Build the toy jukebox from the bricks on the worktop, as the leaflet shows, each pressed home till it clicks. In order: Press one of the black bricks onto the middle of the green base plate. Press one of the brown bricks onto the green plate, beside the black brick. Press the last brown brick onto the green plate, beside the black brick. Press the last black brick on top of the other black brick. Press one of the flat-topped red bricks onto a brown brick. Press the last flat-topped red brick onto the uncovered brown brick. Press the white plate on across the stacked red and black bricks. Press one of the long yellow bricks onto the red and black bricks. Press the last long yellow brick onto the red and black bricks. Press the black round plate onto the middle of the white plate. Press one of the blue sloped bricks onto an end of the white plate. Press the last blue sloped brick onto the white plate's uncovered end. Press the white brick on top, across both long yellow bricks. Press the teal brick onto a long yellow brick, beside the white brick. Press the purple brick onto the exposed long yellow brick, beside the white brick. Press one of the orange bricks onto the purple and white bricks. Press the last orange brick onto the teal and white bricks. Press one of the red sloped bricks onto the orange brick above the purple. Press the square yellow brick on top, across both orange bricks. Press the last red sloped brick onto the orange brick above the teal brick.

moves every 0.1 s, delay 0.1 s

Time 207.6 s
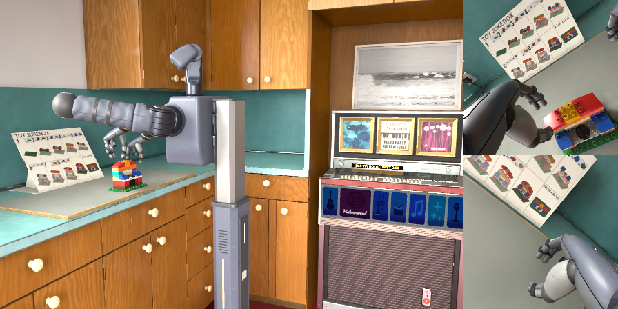C508 R378579773500600500408500540043t515517624i524576626m506576626r490540566l479539560e464511810 L375560701503600507593500463044t515484624i524426626m506425625r490458557l478459552e354506621

L480489455496500501500t500519500i499481500m500480500r500501504l500501503e512496442
L478493450497500501500i499487499l500500502e519503438
L480496452497500501500r500500502e523506440
L484498461497500501500l501500502e522507453
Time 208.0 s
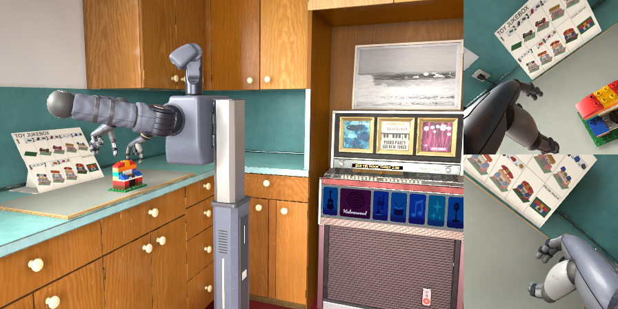C508 R378579772500600500408500540043t515517624i524576626m506576626r490540566l479539560e464511810 L366556682501600502593500463088t515505625i523402626m506402626r490459562l478460556e360504598

L488500473r500500502
L494501487498500500500r500500502l500500502
L498501496
hold
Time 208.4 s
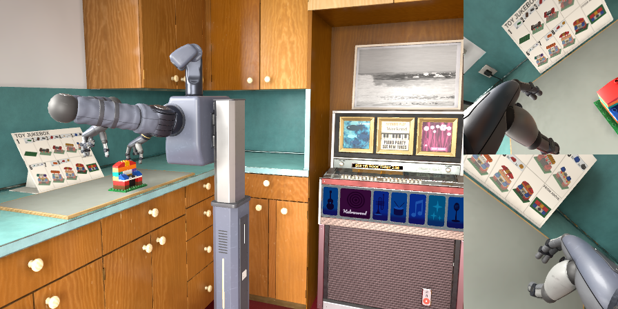C508 R378579772500600500408500540043t515517624i524576626m506576626r490540566l479539560e464511810 L362556672500600500593500463090t515506624i523401625m506401626r490459565l478460558e367507583

Lr500501501l501500501
hold
Ll501501501
hold
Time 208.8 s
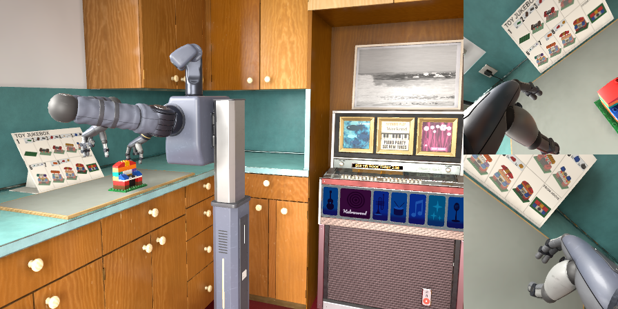C508 R378579772500600500408500540043t515517624i524576626m506576626r490540566l479539560e464511810 L362556672500600499593499463090t515506624i523401625m506401626r490460566l479460559e367507583

hold
hold
hold
hold
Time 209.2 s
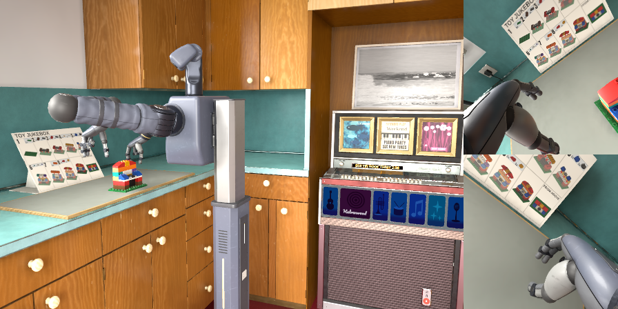C508 R378579772500600500408500540043t515517624i524576626m506576626r490540566l479539560e464511810 L362556672500600499593499463090t515506624i523401625m506401626r490460566l479461560e367507583

done
